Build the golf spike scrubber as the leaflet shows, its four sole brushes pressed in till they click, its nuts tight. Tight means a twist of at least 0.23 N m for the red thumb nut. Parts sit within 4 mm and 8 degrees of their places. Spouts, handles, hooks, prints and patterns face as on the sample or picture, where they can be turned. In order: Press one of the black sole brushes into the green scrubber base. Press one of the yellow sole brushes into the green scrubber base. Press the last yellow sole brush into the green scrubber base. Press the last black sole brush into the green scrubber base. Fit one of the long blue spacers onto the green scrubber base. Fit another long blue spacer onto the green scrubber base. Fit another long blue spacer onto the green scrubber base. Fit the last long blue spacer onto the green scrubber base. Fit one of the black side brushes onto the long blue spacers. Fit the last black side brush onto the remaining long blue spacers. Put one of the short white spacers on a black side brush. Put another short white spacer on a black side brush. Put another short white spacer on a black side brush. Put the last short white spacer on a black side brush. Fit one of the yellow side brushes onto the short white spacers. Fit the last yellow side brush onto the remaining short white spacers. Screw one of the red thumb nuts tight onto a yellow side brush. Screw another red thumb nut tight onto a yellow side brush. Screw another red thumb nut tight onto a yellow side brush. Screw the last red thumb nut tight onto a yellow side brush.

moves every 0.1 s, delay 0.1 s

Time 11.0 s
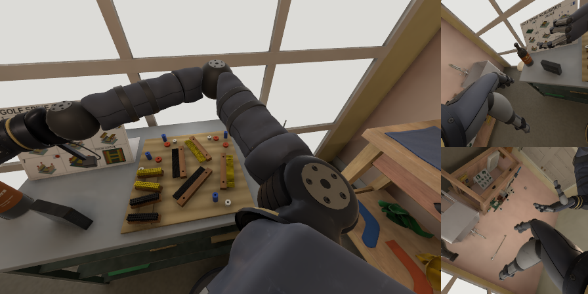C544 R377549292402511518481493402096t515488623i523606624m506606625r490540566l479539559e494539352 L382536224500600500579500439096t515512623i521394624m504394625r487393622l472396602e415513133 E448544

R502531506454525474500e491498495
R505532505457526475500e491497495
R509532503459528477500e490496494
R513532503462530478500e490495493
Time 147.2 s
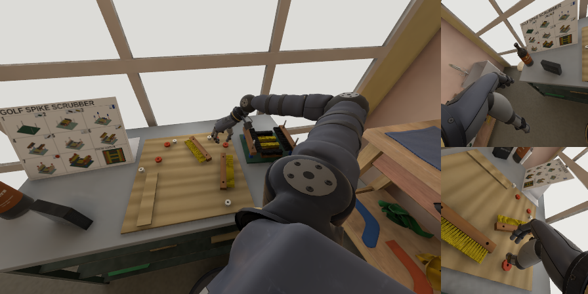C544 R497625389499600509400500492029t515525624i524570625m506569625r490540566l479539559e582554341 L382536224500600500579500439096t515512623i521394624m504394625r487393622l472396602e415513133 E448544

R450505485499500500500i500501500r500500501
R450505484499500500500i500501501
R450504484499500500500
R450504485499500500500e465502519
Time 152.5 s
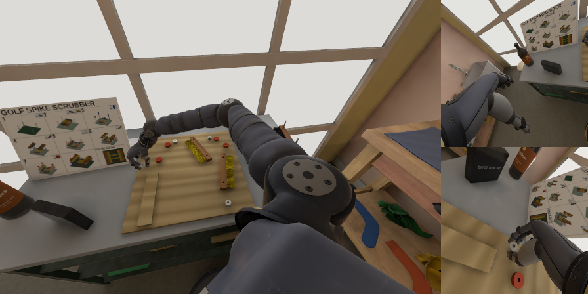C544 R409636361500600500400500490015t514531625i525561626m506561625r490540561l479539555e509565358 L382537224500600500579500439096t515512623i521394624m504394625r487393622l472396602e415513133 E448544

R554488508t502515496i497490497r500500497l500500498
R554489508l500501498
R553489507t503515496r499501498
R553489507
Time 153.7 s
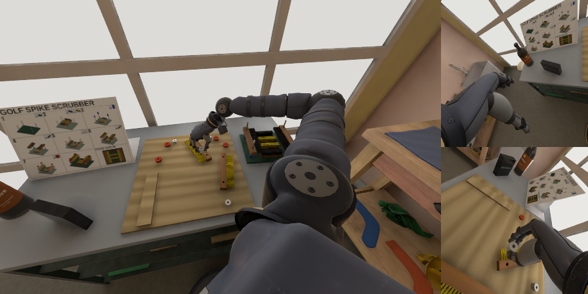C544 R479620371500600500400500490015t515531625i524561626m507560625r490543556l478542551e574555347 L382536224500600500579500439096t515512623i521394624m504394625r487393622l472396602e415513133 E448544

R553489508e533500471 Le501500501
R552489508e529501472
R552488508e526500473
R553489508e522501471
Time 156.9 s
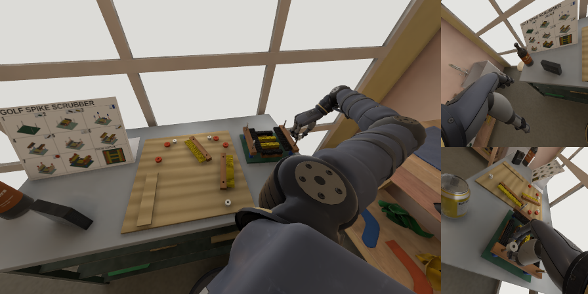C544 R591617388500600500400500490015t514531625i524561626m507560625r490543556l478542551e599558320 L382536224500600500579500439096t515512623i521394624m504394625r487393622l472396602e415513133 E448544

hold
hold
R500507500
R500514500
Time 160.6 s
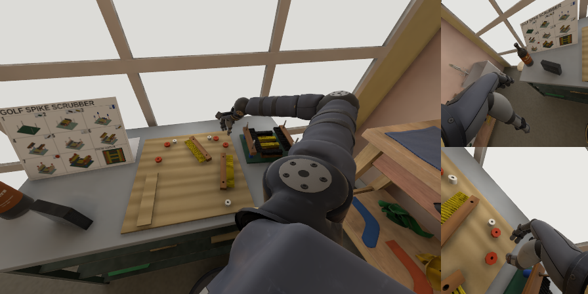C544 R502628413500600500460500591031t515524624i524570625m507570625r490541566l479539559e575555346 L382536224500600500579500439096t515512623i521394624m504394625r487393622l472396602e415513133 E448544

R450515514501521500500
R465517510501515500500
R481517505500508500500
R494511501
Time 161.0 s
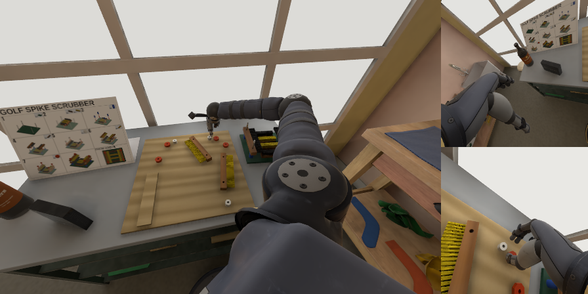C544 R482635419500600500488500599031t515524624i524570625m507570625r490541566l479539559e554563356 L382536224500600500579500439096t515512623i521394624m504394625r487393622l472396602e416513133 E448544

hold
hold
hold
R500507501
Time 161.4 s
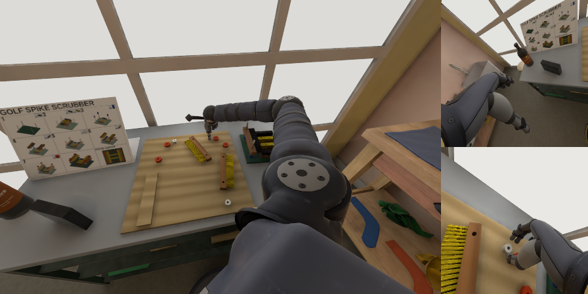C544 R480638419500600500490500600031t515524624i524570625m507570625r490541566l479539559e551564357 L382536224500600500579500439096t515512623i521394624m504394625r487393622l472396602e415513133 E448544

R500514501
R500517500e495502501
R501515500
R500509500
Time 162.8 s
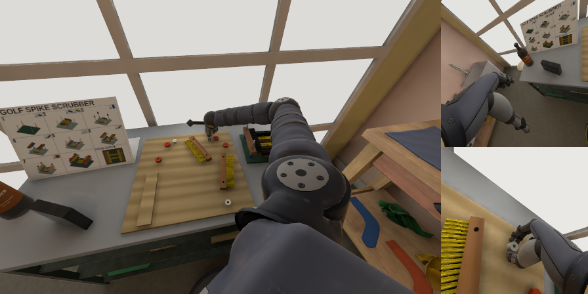C544 R481645419500600500490500600020t515528624i524563625m506563625r490541566l479539559e549566358 L382536224500600500579500439096t515512623i521394624m504394625r487393622l472396602e415513133 E448544

Rt500499500i500495500m500500499
Rt500502500i500499500m500498499
Rt501508499i499498499m500496499r500500499l500500499
Rt501511497i499497498m499495498r500500497l501500497
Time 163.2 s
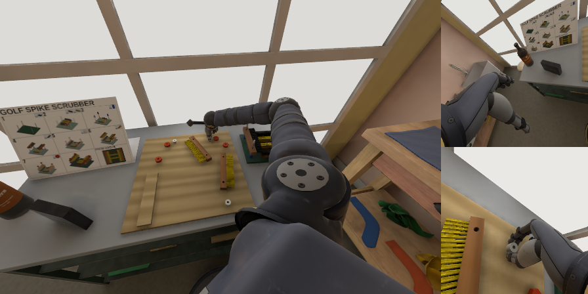C544 R481645419500600500490500600018t515527624i524559626m507561625r490541566l479539559e549566358 L382536224500600500579500439096t515512623i521394624m504394625r487393622l472396602e415513133 E448544

R500494500t501508498i499497499
R501483500t501509498i499496499r500500497l501501497
R507472501500504500500r500500497
R518464501500508500500t500508498l500500498
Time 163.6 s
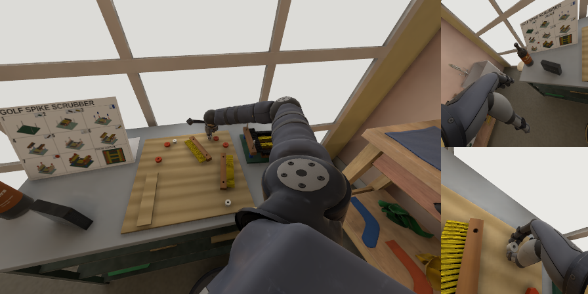C544 R481642419500600500490500600016t515529624i523560625m506560625r490540562l479540556e550565357 L382536224500600500579500439096t515512623i521394624m504394625r487393622l472396602e415513133 E448544

R531463501500513500500r500500497l500500498
R541468502500517500500
R546473503500519500500t500510497i500495498m500495498r500501497l500501498
R547475503499520499500t500512497m500494498l500501498
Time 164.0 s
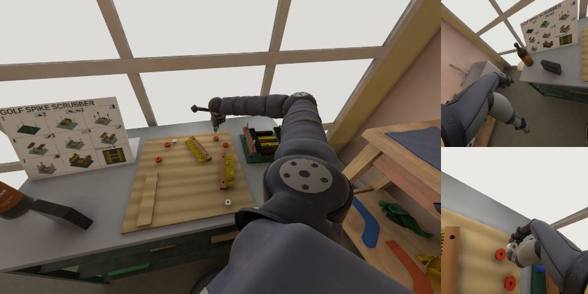C544 R493627420499600500509500600016t515529624i523560626m506560625r490540559l479540554e559560355 L382536224500600500579500439096t515512623i521394624m504394625r487393622l472396602e415513133 E448544

R546475503499520499500i499495498
R546475502500519500500r499501499l500501499
R547476502500520500500t501512497r499501499l500501499
R549479503500521499500
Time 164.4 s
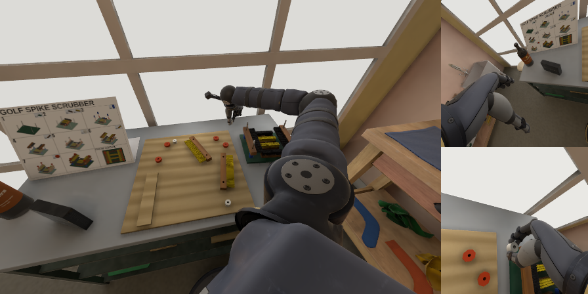C544 R513616421500600500537500593015t515529624i523559625m506560625r490542557l478541552e569556350 L382536224500600500579500439096t515512623i521394624m504394625r487393622l472396602e415513133 E448544

R551485503500521499500
R552490503500522500500
R552494503500522500500
R553497503499522500500
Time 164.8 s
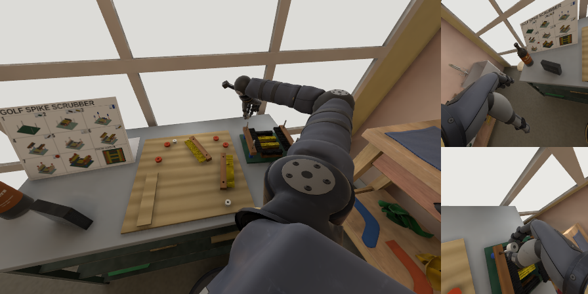C544 R535609422500600500565500576015t515530624i523559625m506560625r490542556l478542551e576554345 L382536224500600500579500439096t515512623i521394624m504394625r487393622l472396602e415513133 E448544

R553499503499522500500
R553499503500522499500
R553499503500523499500
R552499503500523500500
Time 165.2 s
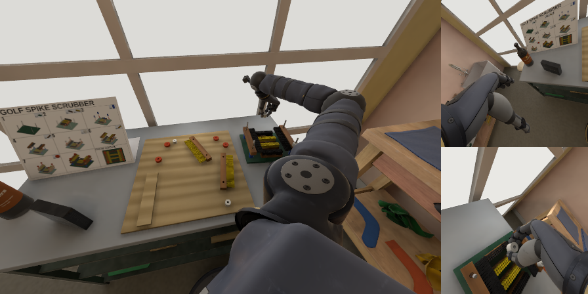C544 R559608424500600500587500550015t515530624i523559625m506560625r490542556l478542551e580553343 L382536224500600500579500439096t515512623i521394624m504394625r487393622l472396602e415513133 E448544

R552499503500522500500
R552500503500521499500
R541506502500517499500
R522515501500510499500
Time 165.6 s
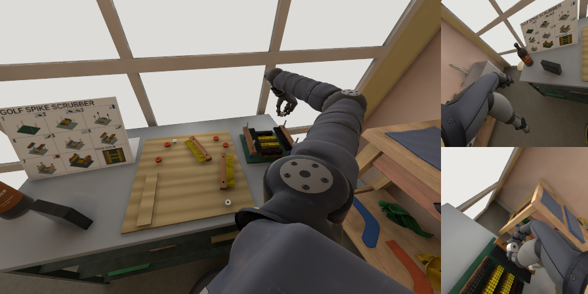C544 R582608425499600500598501518015t515530624i523559625m506560625r490542556l478542551e580553343 L382536224500600500579500439096t515512623i521394624m504394625r487393622l472396602e415513133 E448544

R507515501
R501508500
hold
hold
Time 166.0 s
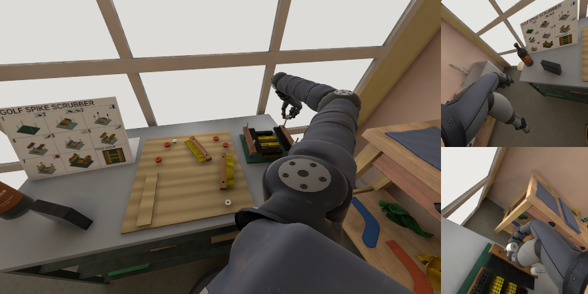C544 R588613425500600500600500509015t515530624i523559625m506560625r490542556l478542551e578554344 L382536224500600500579500439096t515512623i521394624m504394625r487393622l472396602e415513133 E448544

hold
hold
R500502502
R500504503
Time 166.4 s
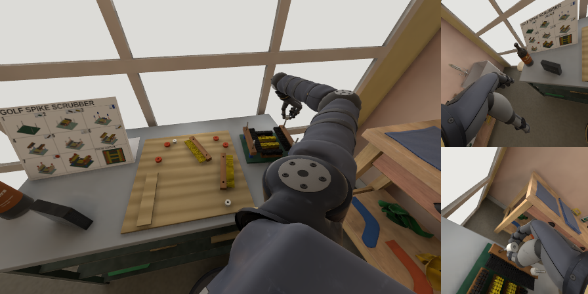C544 R588613425500600500600500510015t515530624i523559625m506560625r490542556l478542551e578554344 L382536224500600500579500439096t515512623i521394624m504394625r487393622l472396602e415513133 E448544

R500506501
R500507500
R500506500m500493497r500501499
R500506500
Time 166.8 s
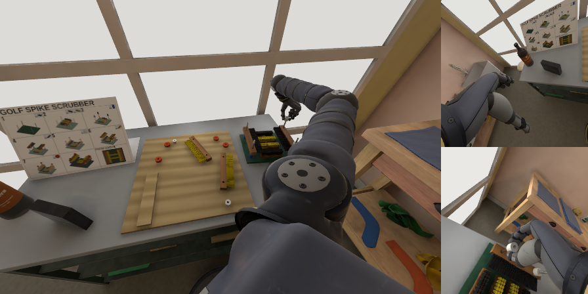C544 R588616426500600500600500510015t515530624i523559625m506560625r490542556l478542551e577554345 L382536224500600500579500439096t515512623i521394624m504394625r487393622l472396602e415513133 E448544

hold
hold
hold
hold
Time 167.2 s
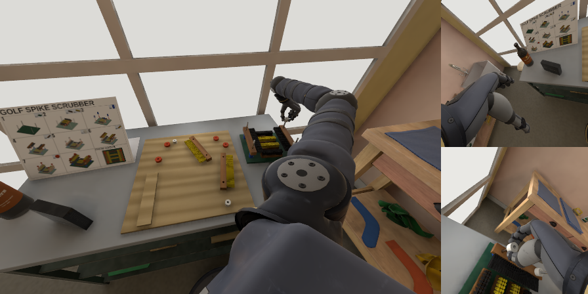C544 R588617426500600500600500510015t515530624i523559625m506560625r490543556l478542551e577554345 L382536224500600500579500439096t515512623i521394624m504394625r487393622l472396602e415513133 E448544

R500507500
R500514500
R499521500
R499524500
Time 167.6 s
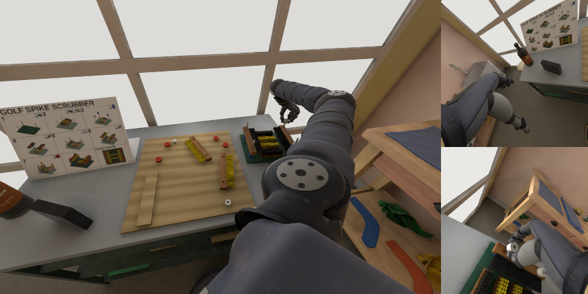C544 R588621426500600500600500510015t515529624i523559625m506560625r490543556l478542551e577555346 L382536224500600500579500439096t515512623i521394624m504394625r487393622l472396602e415513133 E448544

R500521500
R500514500
R500506500
hold
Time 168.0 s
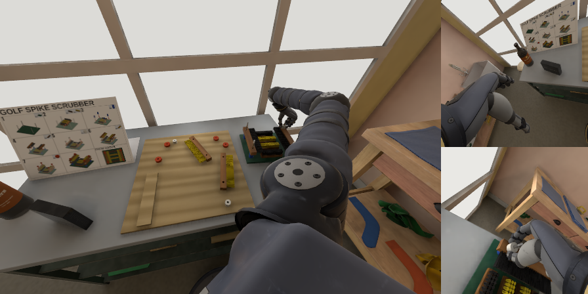C544 R588629426500600500600500510015t515530624i523559625m506560625r490543556l478542551e574556347 L382536224500600500579500439096t515512623i521394624m504394625r487393622l472396602e415513133 E448544

hold
R500501500
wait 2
R500500501t500506499i500498500m500496499
R500499501t499500500i500499500m500499500
Rt500499500i500501500m500501500
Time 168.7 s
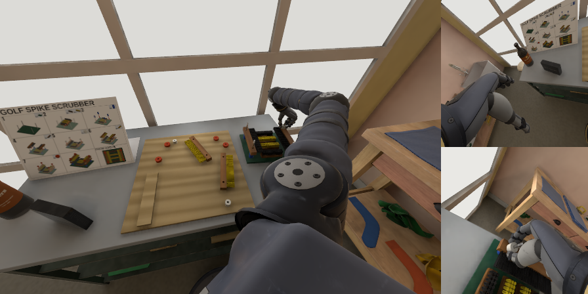C544 R588629426500600500600500510016t514529624i524559625m506561625r490543556l478542551e574556347 L382536224500600500579500439096t515512623i521394624m504394625r487393622l472396602e415513133 E448544

R500497500t500498500i500503500m500503500
R500487500t501497500i500504500m500504500
R499474499t501495500i500508500m500508500r500499502l500499501
R497461496500497500500t501498500m500506500r500497503l501498505
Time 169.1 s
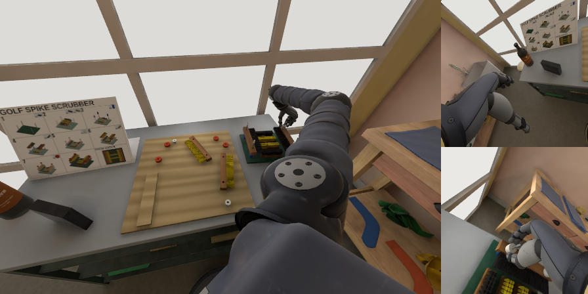C544 R588625426500600500600500510023t514526624i524563625m506565626r490543556l478542551e575556346 L382536224500600500579500439096t515512623i521394624m504394625r487393622l472396602e415513133 E448544

R495455493500493500500t500499500i500505500r500498506l500499503
R489469484500484500500r500499504l501499505
R482487476500475500500l500499504
R478498471500471501500r500500502e532489466
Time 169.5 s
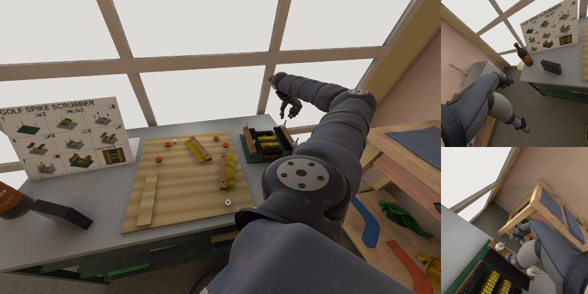C544 R584610421501600500596499527031t515524624i524569625m506570626r490540561l478540556e583551340 L382536224500600500579500439096t515512623i521394624m504394625r487393622l472396602e415513133 E448544

R478501471500471501500r500500502l500499502
R478502471500471501500r500500502
R478502471499471500500r500500502l501500501
R478502472499471500500r500500502
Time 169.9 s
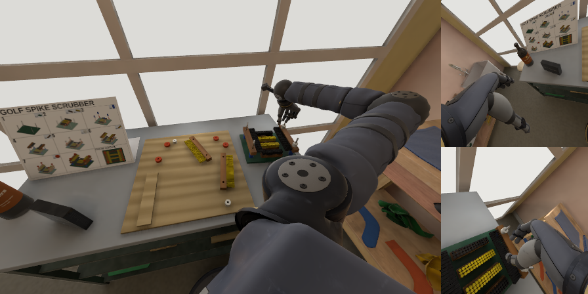C544 R574610409500600500576499566031t515524624i524569625m506570626r490540564l478539559e595546325 L382536224500600500579500439096t515512623i521394624m504394625r487393622l472396602e415513133 E448544

R478501472500471501500r500500502
R478501472500471501500e515495469
R478501472500471500500
R478502472499471500500
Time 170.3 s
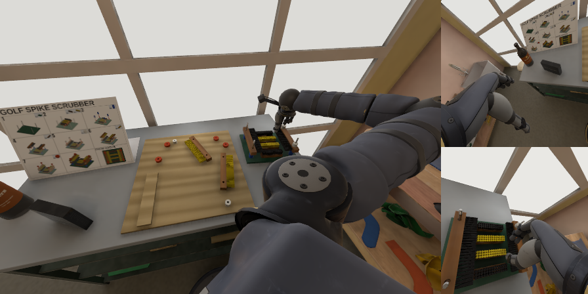C544 R565611397500600501540499592031t515524624i524569625m506570626r490540566l479539559e602543313 L382536224500600500579500439096t515512623i521394624m504394625r487393622l472396602e415513133 E448544

R479502472499471500500
R479501473500471501500
R478501473500471501500e505493478
R478501472499472501500e503492482
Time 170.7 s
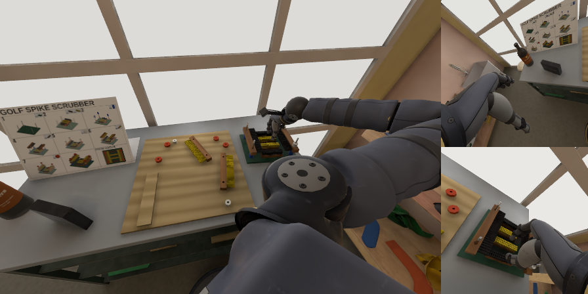C544 R555611384500600501497499600031t515524624i524569625m506570626r490540566l479539559e606539302 L382536224500600500579500439096t515512623i521394624m504394625r487393622l472396602e415513133 E448544

R479501472499472500500e501490486
R479502472500471500500
R478504473500471501500
R478506473500471500500
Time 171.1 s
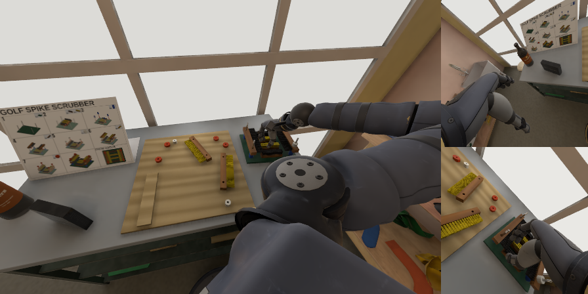C544 R546612372500600500455500589031t515524624i524569625m506570626r490540566l479539559e606535295 L382536224500600500579500439096t515512623i521394624m504394625r487393622l472396602e415513133 E448544

R479509472500471500500e499496499
R479511472499471500500e502509501
R478511473500470500500e503517504
R478512473500470500500e504520505
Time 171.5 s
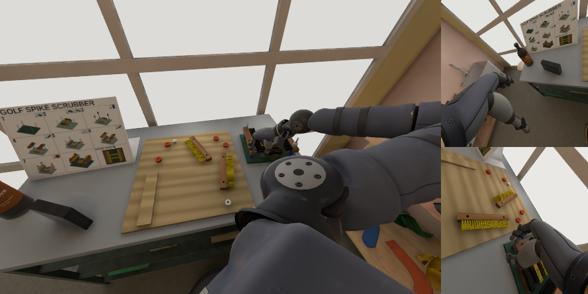C544 R536616360500600500422500562031t515524624i524569625m506570626r490540566l479539559e606533295 L382536224500600500579500439096t515512623i521394624m504394625r487393622l472396602e415513133 E448544

R479513472500471500500
R478513472500471500500
R478512472500470500500
R478512472499470500500
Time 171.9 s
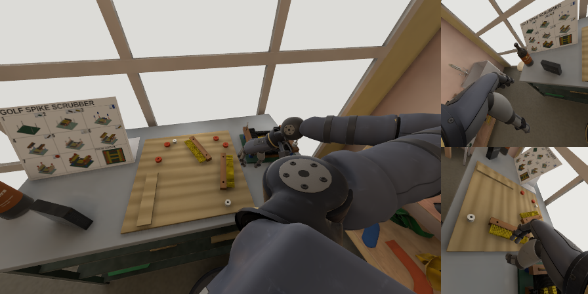C544 R527621348500600501403500523031t515524624i524569625m506570626r490540566l479539559e607541298 L382536224500600500579500439096t515512623i521394624m504394625r487393622l472396602e415513133 E448544

R478513472499471500500
R479513473500471500500
R479512473500471500500
R478512472500471500500
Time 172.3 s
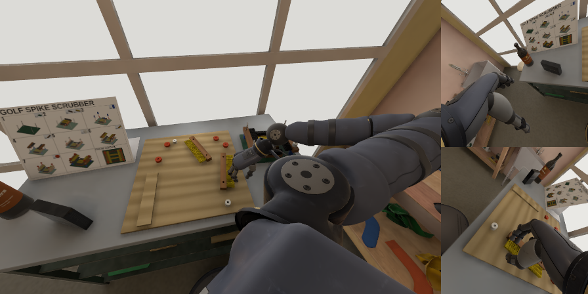C544 R517627335500600500402500478031t515524624i524569625m506570626r490540566l479539559e604546308 L382536224500600500579500439096t515512623i521394624m504394625r487393622l472396602e415513133 E448544

R478512472500472500500
R479512472500472500500
R480513474500473500500
R486515482499481500500
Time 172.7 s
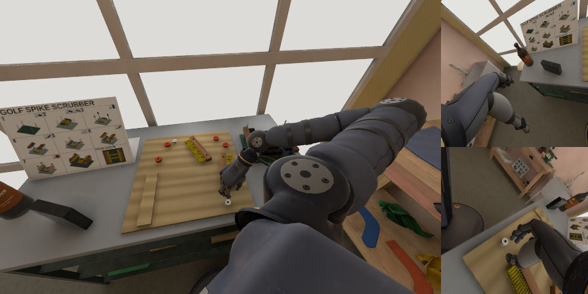C544 R508632323500600501421500439031t515524624i524569625m506570626r490540566l479539559e596550325 L382536224500600500579500439096t515512623i521394624m504394625r487393622l472396602e415513133 E448544

R492517490499490500500
R497511496500496500500
hold
hold
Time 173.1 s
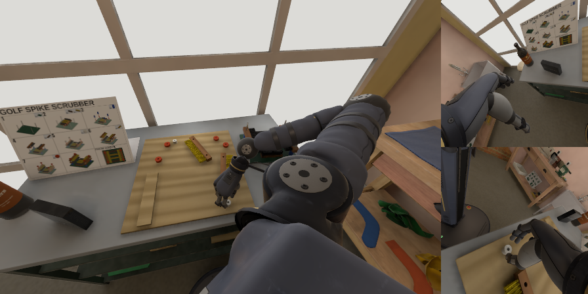C544 R505638319501600500430500428031t515524624i524569625m506570626r490540566l479539559e588552335 L382536224500600500579500439096t515512623i521394624m504394625r487393622l472396602e415513133 E448544

hold
R500507501
R500515501
R500517500
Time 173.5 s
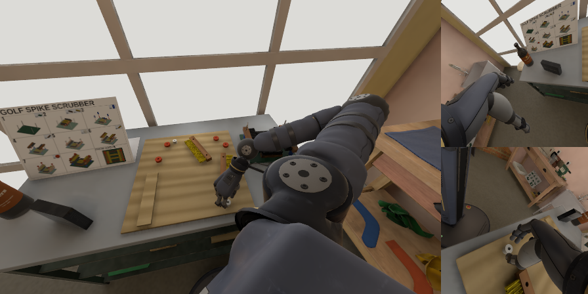C544 R505640319500600500430500429031t515524624i524569625m506570626r490540566l479539559e588552335 L382536224500600500579500439096t515512623i521394624m504394625r487393622l472396602e415513133 E448544

R500515500
R500509500
hold
hold
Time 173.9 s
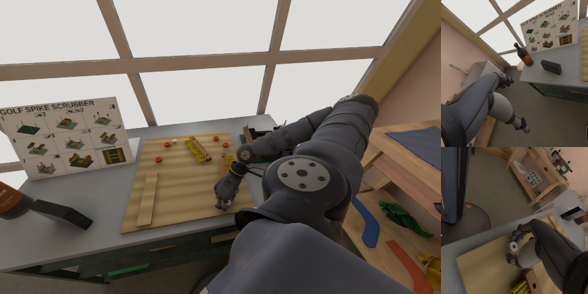C544 R505645319500600500430500429031t515524624i524569625m506570626r490540566l479539559e585554338 L382536224500600500579500439096t515512623i521394624m504394625r487393622l472396602e415513133 E448544

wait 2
Rt500506500i500495500m500494500
hold
Rt500505500i500495500m500494500
Rt500505500i500495500m500494500
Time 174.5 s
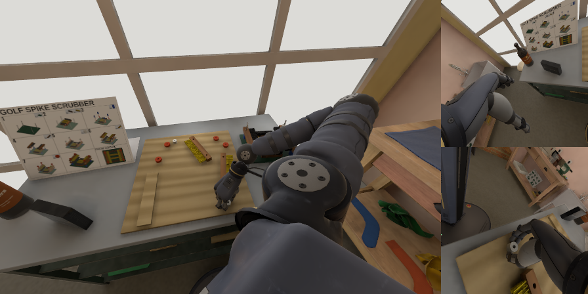C544 R505645319500600500430500429022t515528625i524566625m506565626r490540566l479539559e585553338 L382536224500600500579500439096t515512623i521394624m504394625r487393622l472396602e415513133 E448544

Ri500495500m500494500
Rt500499500i500495500m500499499
Rt500503499i500499500m500497499
Rt501509498i500498499m500495498r500500499
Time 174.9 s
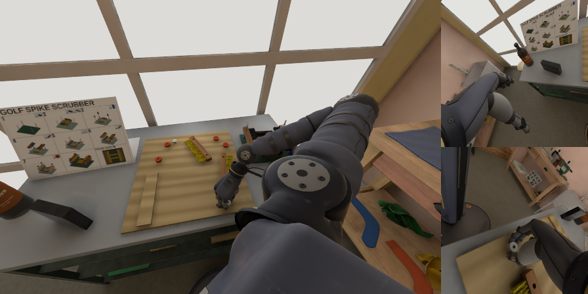C544 R505645319500600500430500429017t515529625i524561626m506562626r490540566l479539559e585553338 L382536224500600500579500439096t515512623i521394624m504394625r487393622l472396602e415513133 E448544

Rt501514497i499497499m500494498r500500497l500500497
Rt501512497l501500497
R500494501i499496499r500500497
R501482503500501500500m499493497r500500497l501501498e512499489
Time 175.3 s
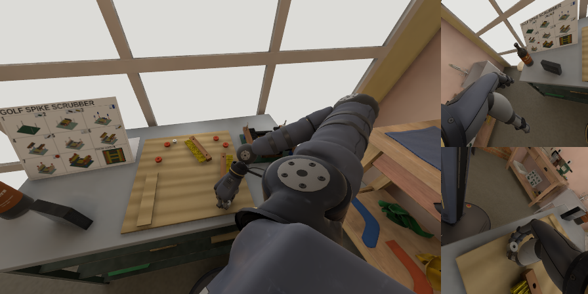C544 R505645319500600500430500429016t515531625i524561626m507562626r490540563l479539557e585553338 L382536224500600500579500439096t515512623i521394624m504394625r487393622l472396602e415513133 E448544

R504474513500503500500l500500498
R509472528500507500500r500500497l500500498
R512474541500510500500t500512497i499495498l500500498
R514478548500512500500t500513496i499494498m500492497r500501497l500501498
